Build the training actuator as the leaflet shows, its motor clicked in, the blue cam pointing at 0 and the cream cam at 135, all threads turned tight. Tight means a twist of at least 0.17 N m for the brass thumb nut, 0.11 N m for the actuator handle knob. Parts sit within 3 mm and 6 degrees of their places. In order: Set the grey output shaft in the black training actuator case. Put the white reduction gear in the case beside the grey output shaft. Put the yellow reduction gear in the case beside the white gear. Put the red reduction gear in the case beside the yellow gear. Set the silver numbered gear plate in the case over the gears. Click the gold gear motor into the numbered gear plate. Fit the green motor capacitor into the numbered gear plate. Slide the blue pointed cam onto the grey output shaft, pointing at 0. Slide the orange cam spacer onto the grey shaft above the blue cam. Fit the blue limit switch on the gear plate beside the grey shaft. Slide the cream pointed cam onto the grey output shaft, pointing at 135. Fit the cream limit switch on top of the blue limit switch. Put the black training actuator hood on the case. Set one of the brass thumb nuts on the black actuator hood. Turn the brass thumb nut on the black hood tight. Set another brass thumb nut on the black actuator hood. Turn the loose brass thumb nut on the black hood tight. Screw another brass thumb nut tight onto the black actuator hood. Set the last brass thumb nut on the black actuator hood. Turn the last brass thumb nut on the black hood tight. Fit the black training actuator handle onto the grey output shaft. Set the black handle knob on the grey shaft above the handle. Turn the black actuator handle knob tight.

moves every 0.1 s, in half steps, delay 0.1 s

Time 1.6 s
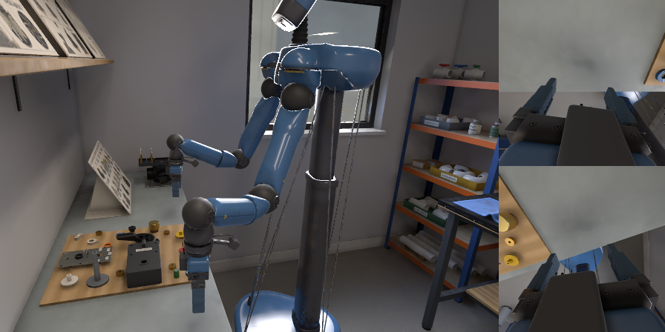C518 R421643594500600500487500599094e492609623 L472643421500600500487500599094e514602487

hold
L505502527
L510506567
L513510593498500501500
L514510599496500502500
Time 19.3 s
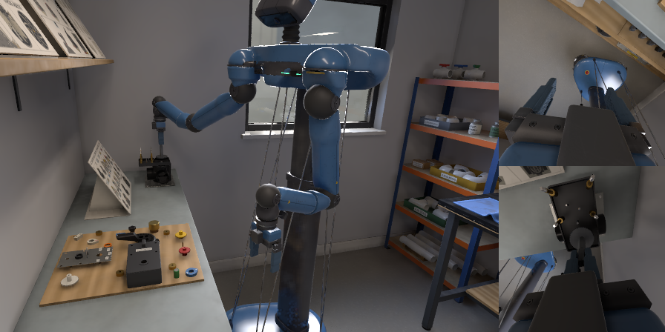C518 R376615704500600500469500595013e434572651 L517654476500600500440500580094e574615528

R499534498
R500524500
hold
R502504499
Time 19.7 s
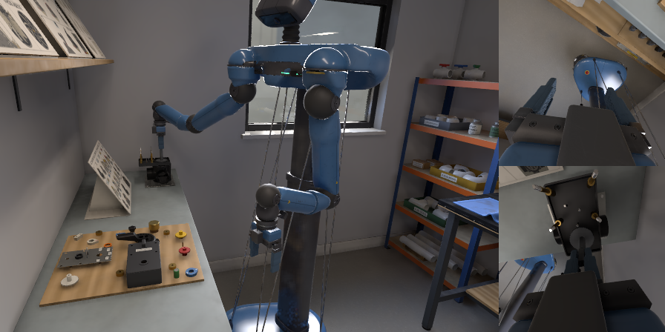C518 R376621704500600500469500595013e435574651 L517654476500600500440500580094e574614528

hold
R500504500
R500504500497502499500
R500500500497510499500
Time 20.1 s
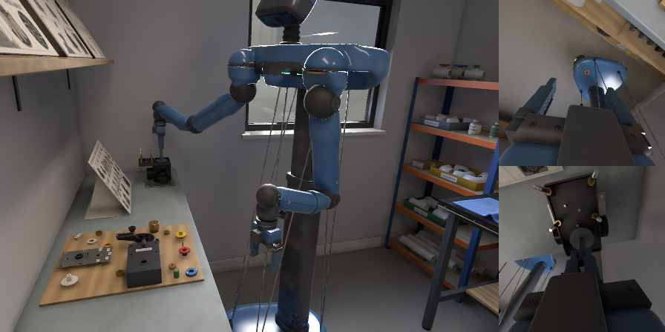C518 R376621704500600500469500595013e435573651 L517654476500600500440500580094e574614528

R500496500500520500500
R500494500500538500500
R499494498500556500500
R500496500500562500500
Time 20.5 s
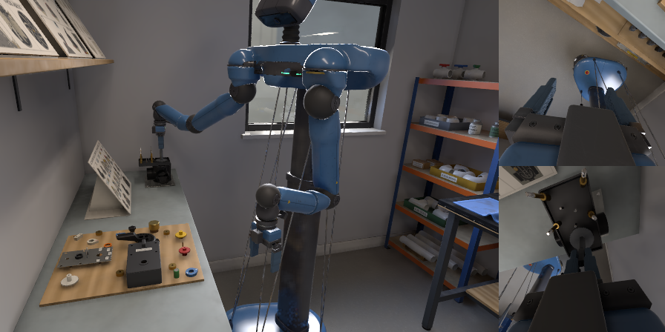C518 R376620704500600500491500600013e435573651 L517654476500600500440500580094e574615528

R502498499500562500500
R502498499500562500500
R500498500500564500500
R500498500500564500500
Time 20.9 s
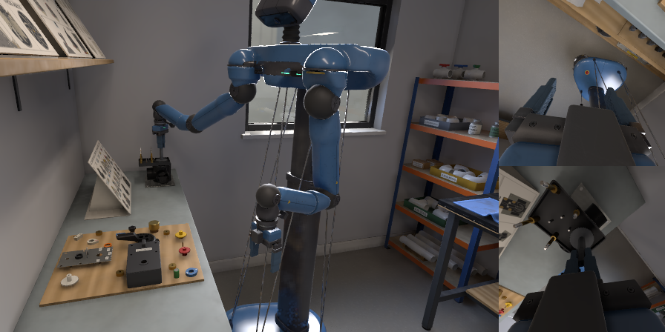C518 R376620704500600500538500592013e435573651 L517654476500600500440500580094e574615528

R500500500500562500500
R500500500500562500500
R500498500500564500500
R500498500500564500500
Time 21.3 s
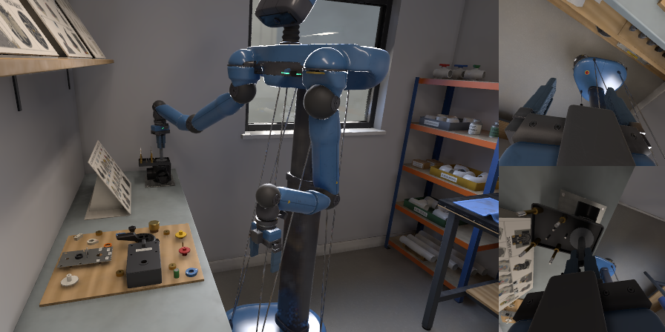C518 R376620704500600500577500564013e435573651 L517654476500600500440500580094e574615528

R500500500500558500500
R499504498500538500500
R501508497500518500500
R502506499
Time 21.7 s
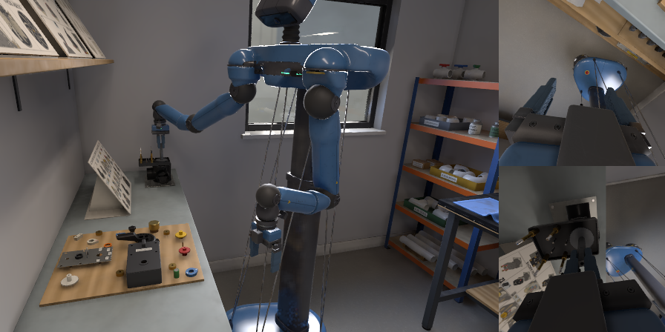C518 R375621704500600500595500532013e435573651 L517654476500600500440500580094e574615528

hold
hold
hold
R498504501500494500500
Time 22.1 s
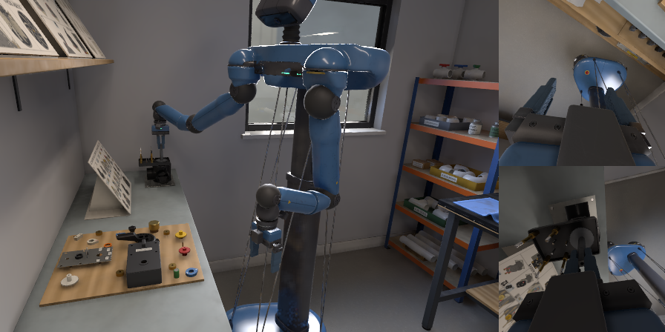C518 R376621704500600500595500531013e435574651 L517654476500600500440500580094e574614528

R497504499500492500500
R499504498500504500500
R501504497500512500500
R501504497498502501500
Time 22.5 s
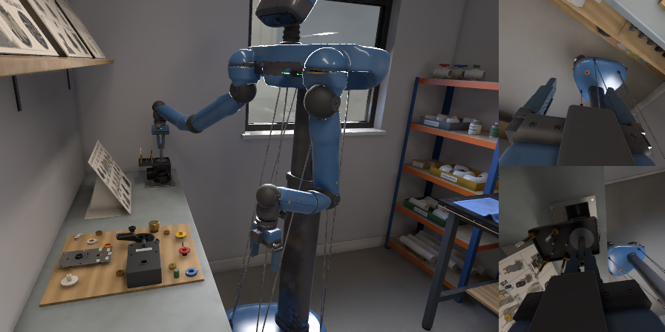C518 R376621703500600500596500529013e435574651 L517654476500600500440500580094e574615528

R504504498498488501500
R503504501500496500500
R504504503499510498500
R502504504499502498500
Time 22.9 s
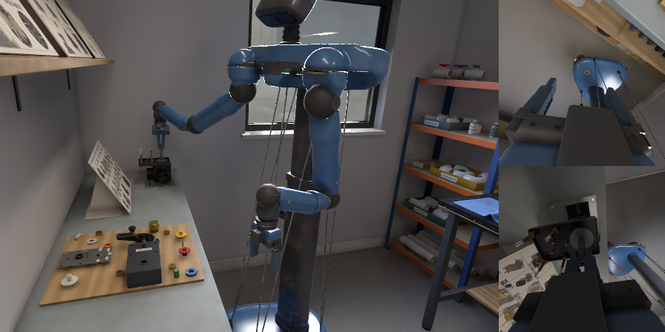C518 R376621703499600499596501529013e435574651 L517654476500600500440500580094e574615528

R500504504500488500500
R497504504500498500500
R496504502500510500500
R496504500502500499500
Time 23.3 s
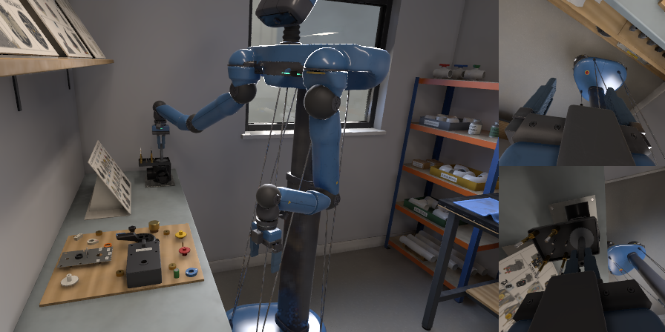C518 R376621704500600499596501529013e435573651 L517654476500600500440500580094e574615528

R496504497502488499500
R499504498500492500500
R502504499498502501500
R503504501498504501500
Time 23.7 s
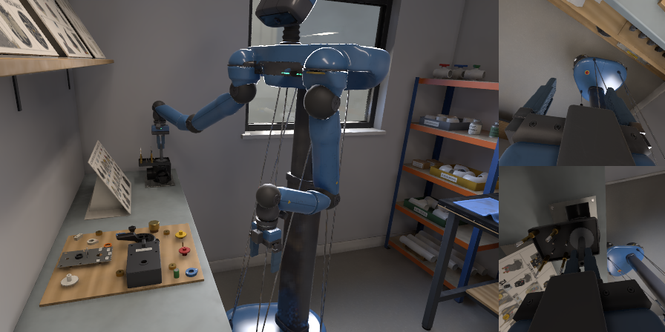C518 R375621704500600500595500532013e435573651 L517654476500600500440500580094e574615528

R502504499500502500500
hold
hold
R500500500499490498500
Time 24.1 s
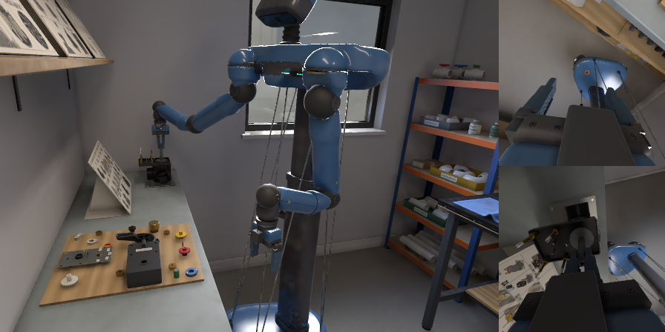C518 R376621704499600500595501531013e435574651 L517654476500600500440500580094e574615528

R500494500499478498500
R500494500500460500500
R501496502500446500500
R503498501500438500500
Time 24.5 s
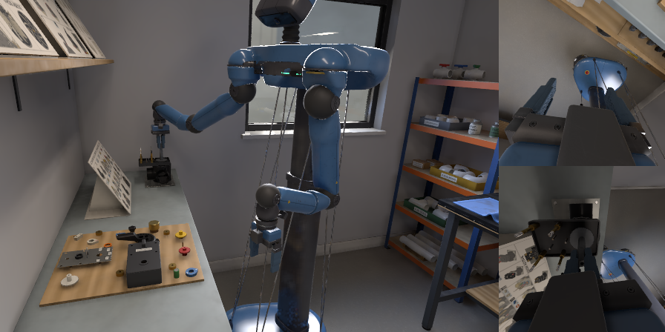C518 R376620704500600499583500556013e434573651 L517654476500600500440500580094e574615528

R502498499500436500500
R502500499500438500500
R500498500500438500500
R500498500500436500500
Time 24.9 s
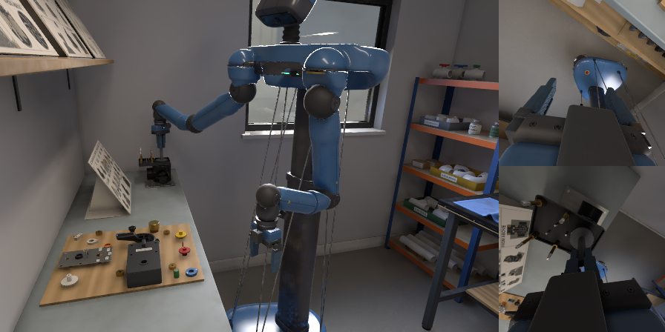C518 R376620704500600500547500588013e435573651 L517654476500600500440500580094e574615528

R500498500500436500500
R500500500500438500500
R500500500500438500500
R500498500500436500500
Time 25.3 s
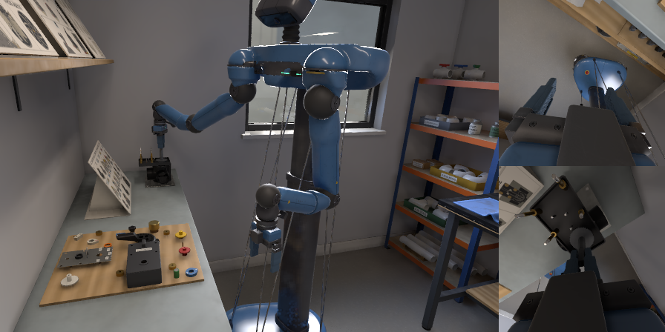C518 R376620704500600500500500600013e434573651 L517654476500600500440500580094e574615528

R500500500500440500500
R500504500500462500500
R501508502500482500500
hold
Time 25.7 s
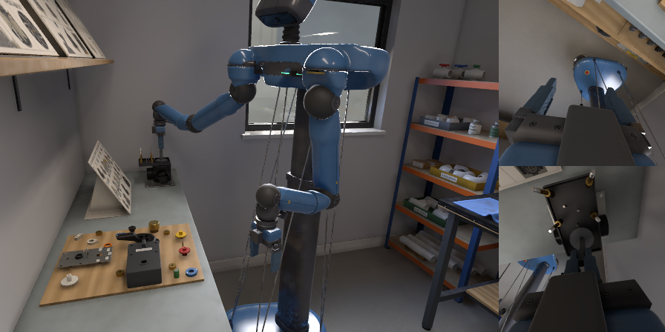C518 R376621704501600499469501595013e434573651 L517654476500600500440500580094e574615528

R501502502
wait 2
R501506502
R501508502
R501508502
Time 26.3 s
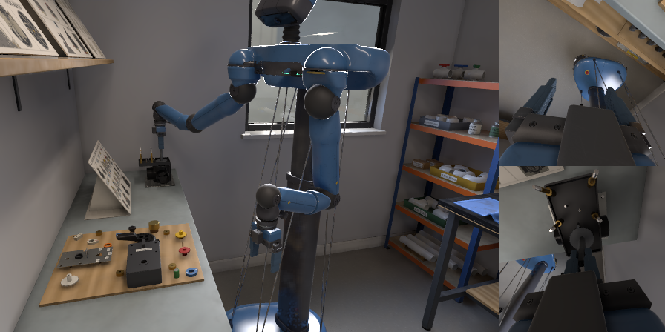C518 R376621704500600499469501595013e435573651 L517654476500600500440500580094e574615528

hold
hold
R501500502502500499510
R501500502502500499508
hold
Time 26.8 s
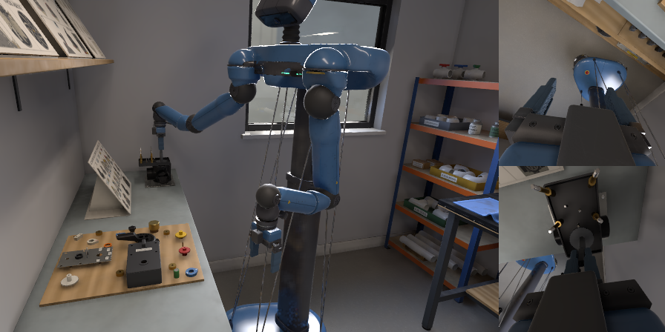C518 R376622704500600499469501595014e435573651 L517654476500600500440500580094e574615528

hold
hold
hold
hold
hold
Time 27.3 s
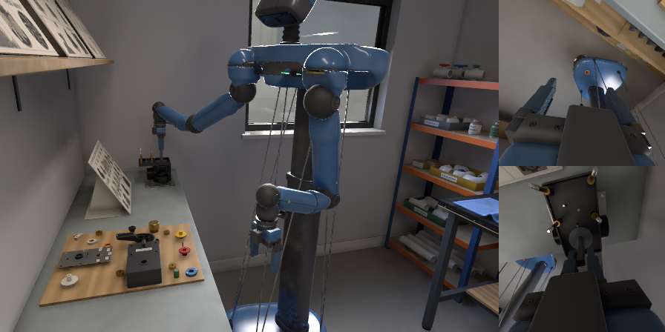C518 R376622704501600500469500595021e435573651 L517654476500600500440500580094e574615528

hold
R500470500
R500442496501500502506
R498446470504504507500
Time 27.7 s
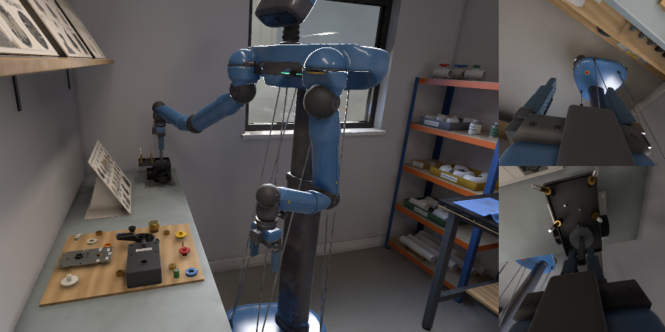C518 R376618704500600500469500595021e434573651 L517654476500600500440500580094e574614528

R497470438507510510500
R493498418509512513500
R492518407508514516500
R492528403505514513500
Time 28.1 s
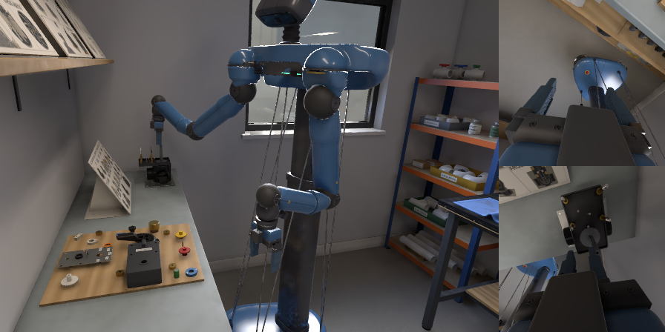C518 R374613690492599507476492597027e439588639 L517654476500600500440500580094e574615528

R493530404501514511500
R495528405498514510500
R496528403497514506500
R496528403495514503500
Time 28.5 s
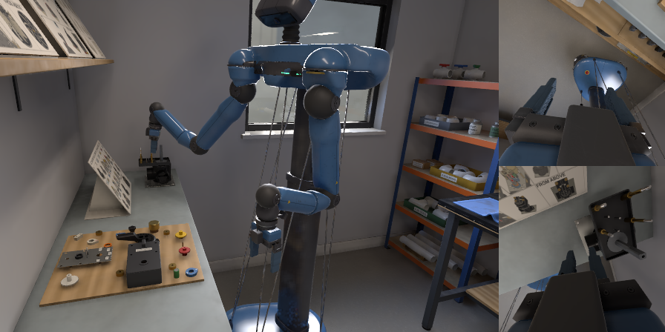C518 R373619669484598509488489599027e445599626 L517654476500600500440500580094e574615528

R494528403495514503500
R494526403492514502500
R496526403491514500500
R499528403492514497500
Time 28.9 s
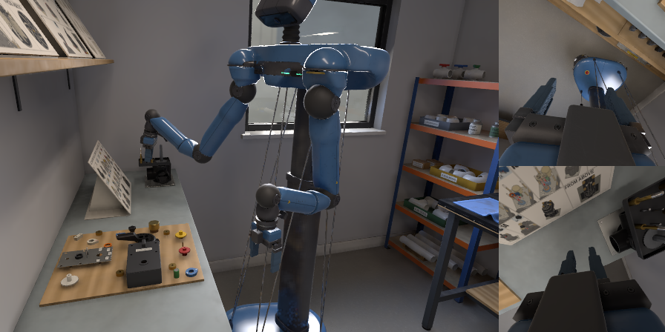C518 R372625647483598507500493600027e448604616 L517654476500600500440500580094e574615528

R497528404492514497500
R497532404492516493500
R500538410493516490500
R501556429494510485500
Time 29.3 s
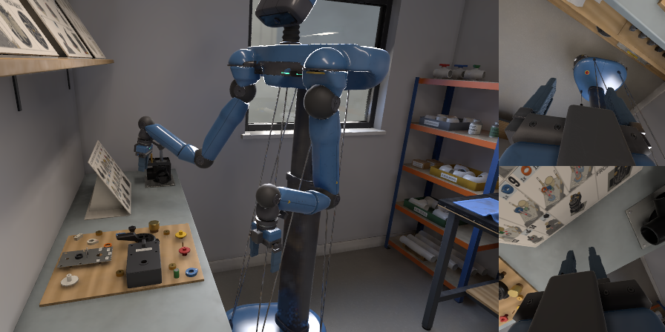C518 R371632626488599503511498599027e450606608 L517654476500600500440500580094e574615528

R503570453494504480500
R501558477494500485500
R501538493
R503516501499500498500
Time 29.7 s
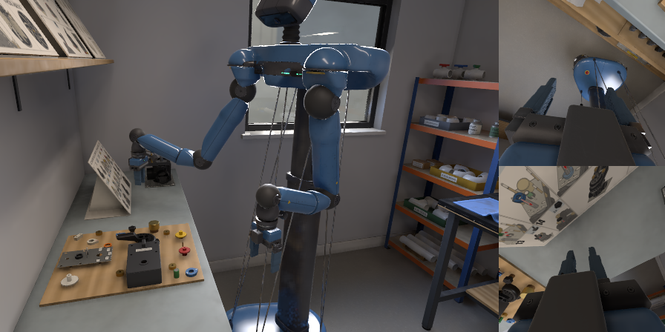C518 R371645617499600500515500599027e449606606 L516654476500600500440500580094e574615528

R503504501
hold
hold
B501501501
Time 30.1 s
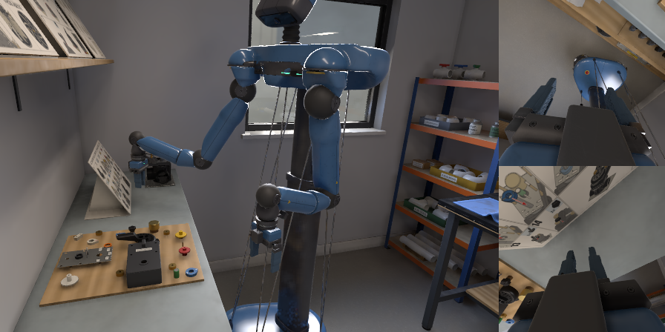C518 R372646617500600500515500599027e449606606 L517654476500600500440500580094e574615528

B504506506
B509515516
B515525527
B520535537
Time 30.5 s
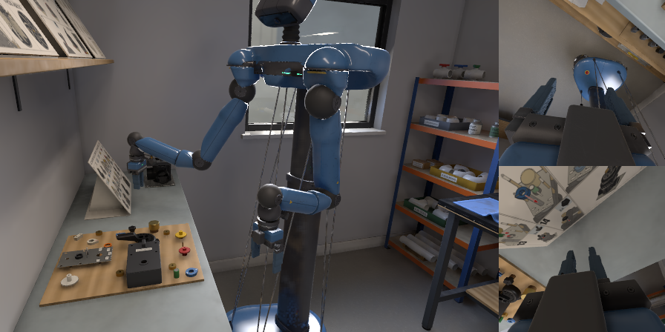C518 R370647608500600499511501599027e448606594 L520653472500600499437501578094e577615523

B525544545
B528550551
B530553556
B531555558
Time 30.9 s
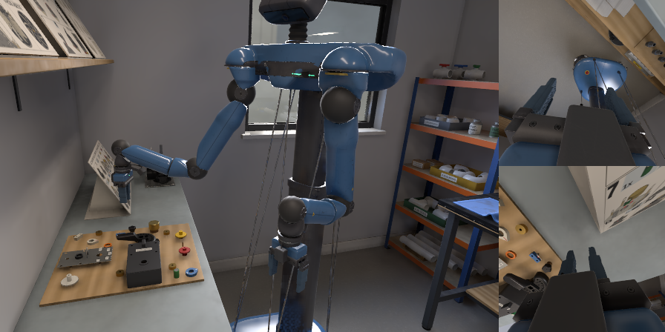C518 R370647558500600500497500600027e449606555 L538654446500600500426500568094e587615504

B530554558
B528552555
B526547551
B524541544
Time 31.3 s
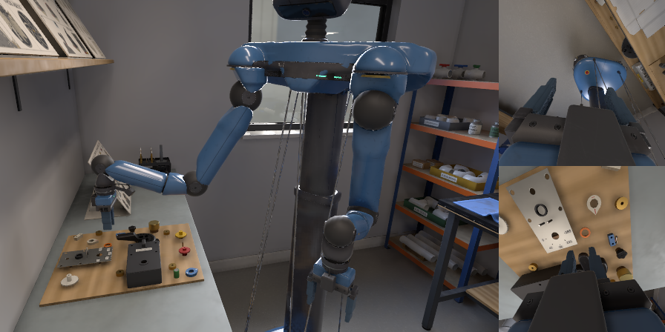C518 R379647501500600500479500598027e457606514 L564654420500600500416500554094e602615487

B519533535
B514524525
B508513515
hold
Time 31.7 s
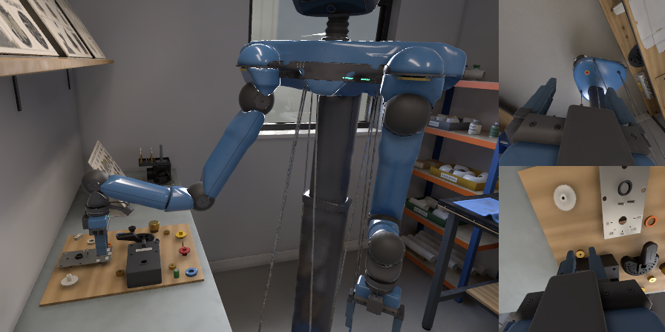C518 R390646470500600500470500595027e464606494 L581654407500600500411500545094e610615479

hold
hold
hold
hold
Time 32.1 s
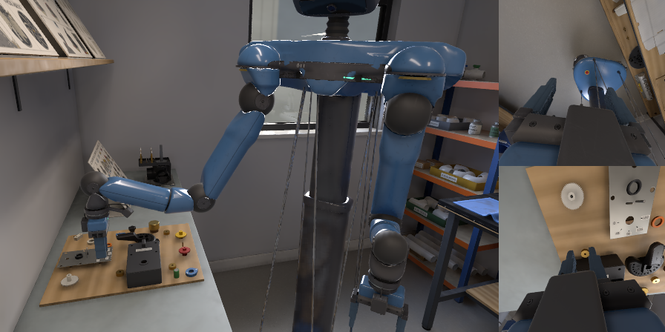C518 R389647471500600499470501595027e463606494 L581653409500600499411501545094e610615480

hold
hold
hold
hold
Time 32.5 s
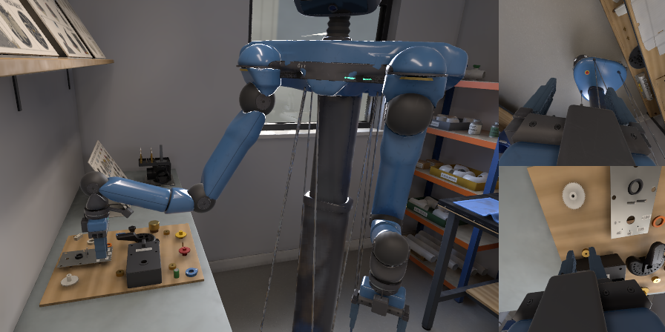C518 R389646469500600500469500595027e464606494 L581654407500600500411500545094e610615480

hold
R465508489
R433516476
R421518474
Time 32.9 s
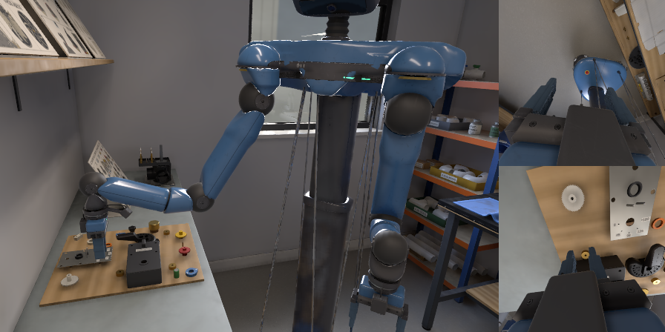C518 R384648469500600500470500595027e457602492 L581654408500600500411500545094e610615480

R420522477
R428530479
R442536483
R468530490
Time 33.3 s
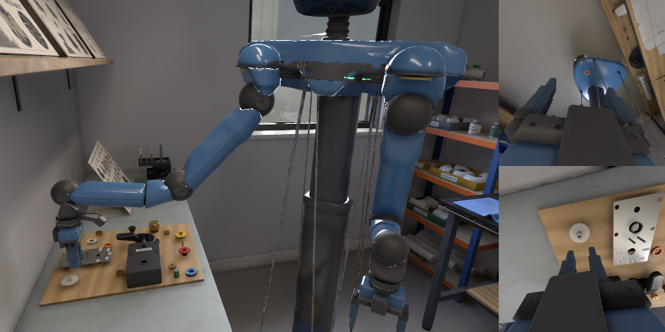C518 R368654463501600500469500595027e442588487 L581654408500600500411500545094e610615480

R492518497
R500508500
R500502500
hold
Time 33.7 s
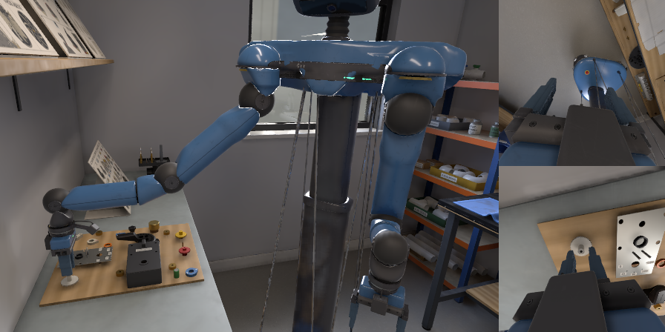C518 R365658463500600500470500595027e441587487 L581654408500600500411500545094e610615480

hold
hold
R500512500500498500500
R500524500
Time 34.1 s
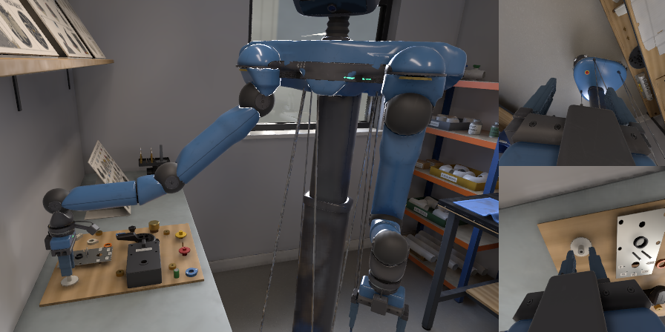C518 R365659463500600500469500595027e440586487 L581654408500600500411500545094e610615480

R499528498
R500524500
R500514500
hold
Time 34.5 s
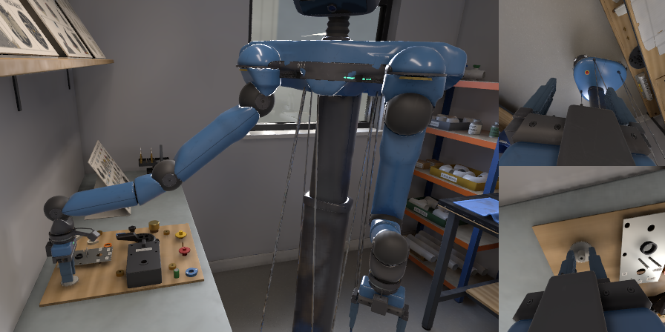C518 R365664463500600500469500595027e439584486 L581654408500600500411500545094e610615480

hold
R500498500500500500473
hold
hold
hold
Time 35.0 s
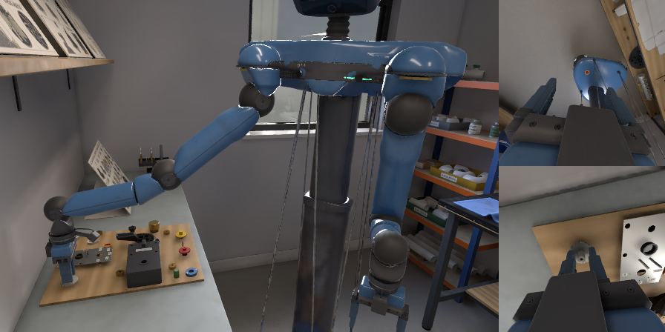C518 R365664463500600500469500595015e439584486 L581654408500600500411500545094e610615480

hold
hold
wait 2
R502480499
R504456500
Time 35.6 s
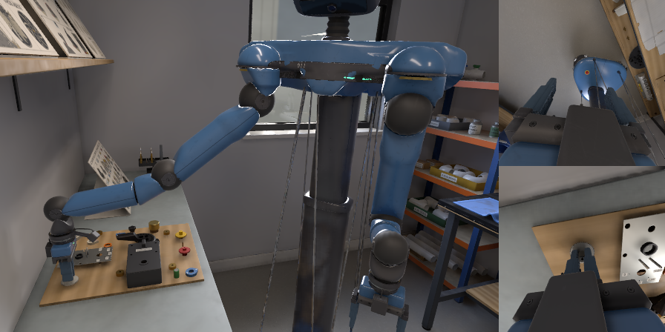C518 R365662463500600500469500595012e439585486 L581654408500600500411500545094e610615480

R517440507499500503500
R534434514
R553436519499500503500
R568440523498500505500
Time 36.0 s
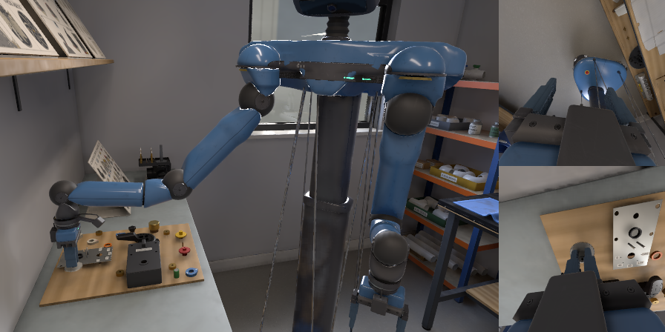C518 R372648465497600499469500595012e450596490 L581654408500600500411500545094e610615480

R577444525498500505500
R579442526497500504500
R563456521499500503500
R531480511
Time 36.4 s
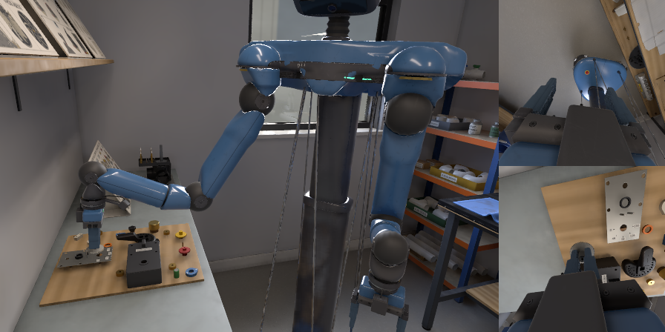C518 R388637470493600497469500595012e464606494 L581654408500600500411500545094e610615480

hold
hold
hold
hold
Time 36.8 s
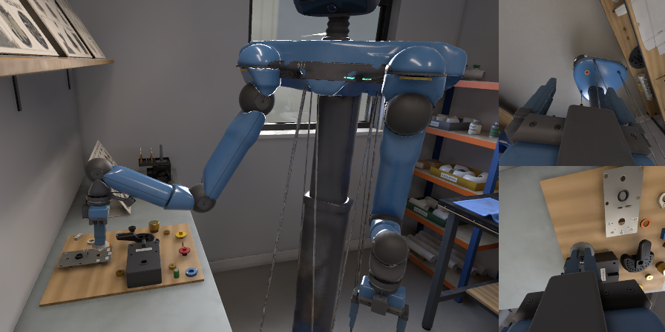C518 R388637470493600498469500595012e464606494 L581654408500600500411500545094e610615480

B500499499
B498496496
B495491491
B491485485
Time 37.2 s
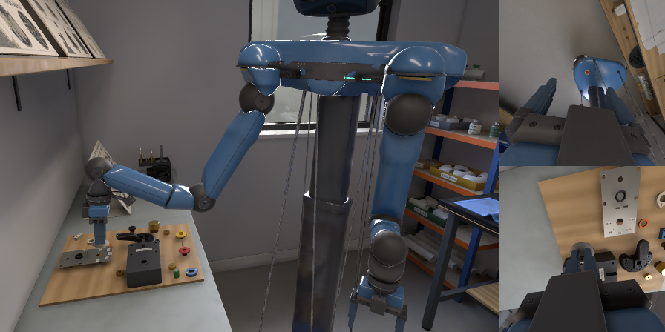C518 R387636474493600498470500595012e463606497 L579654409500600500411500546094e609615481

B489480480
B486476476
B484473472
B482470469
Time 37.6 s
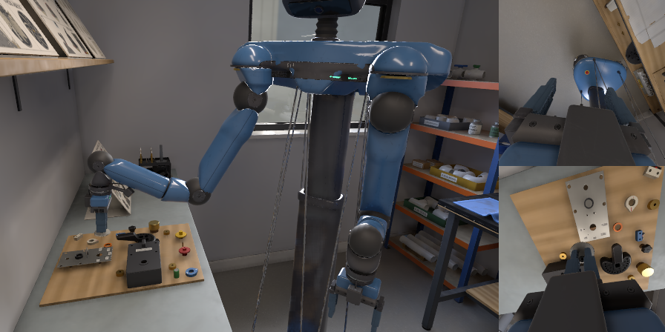C518 R379637497493600498477500597012e456606515 L566654418500600500415500552094e601615487

B480467466
B478464463
B477462460
B477461459
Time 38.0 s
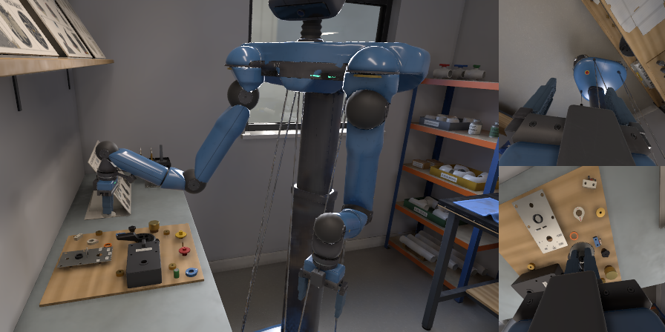C518 R371636534493600499488500599012e449606542 L547654434500600500421500562094e590615499

B476460458
B476459458
B476460458
B476461459
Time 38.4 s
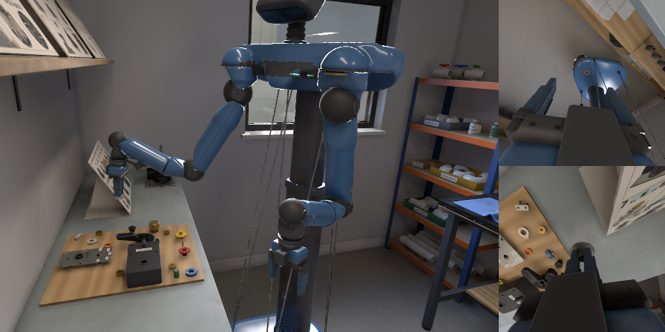C518 R365637577493600500501500600012e445606575 L527654455500600500430500571094e578615513

B477463460
B479464463
B480467466
B482470469
